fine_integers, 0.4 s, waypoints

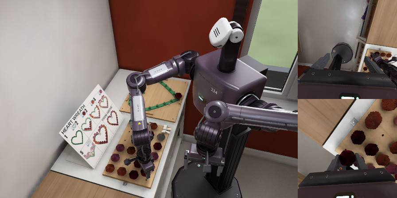R 480 -17 67, 1 0 -100, -5 -100 0, 49. L 372 258 384, 0 0 -100, 72 -70 0, 110. Base. Camera 768 614 1213, -34 -65 -67, -87 50 -4
47987,-1654,6715,-31402,766,-79,4861,37159,25830,38418,28914,12196,-50,11000,0,0,0

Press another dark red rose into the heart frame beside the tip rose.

41513,-14087,8861,-31424,756,6,3460,37115,25724,38455,28931,12203,-35,11000,-4,-6,-1
